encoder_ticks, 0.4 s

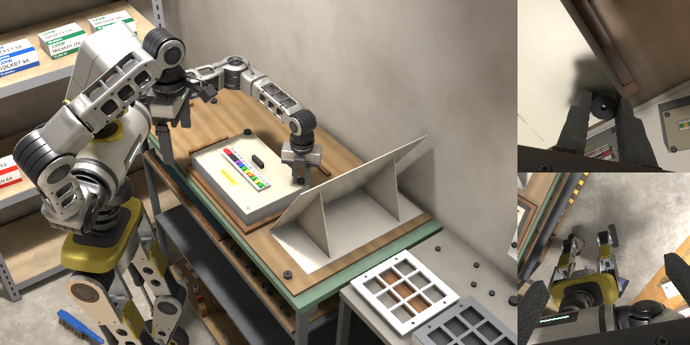R joints 169 28 -123 81 -27 114 -134, 297 -167 533, 0 0 -100, 0 -100 0, 110. L joints 87 45 -94 86 88 -84 131, 502 243 94, 0 0 -100, 100 -1 0, 24. Torso joints 470. Base. Camera 664 -1083 1281, -16 74 -66, 98 19 -3
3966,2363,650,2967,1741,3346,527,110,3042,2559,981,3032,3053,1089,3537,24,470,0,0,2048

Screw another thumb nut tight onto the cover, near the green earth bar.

3965,2363,649,2968,1741,3346,527,110,3040,2560,982,3031,3052,1090,2911,18,470,0,0,2048
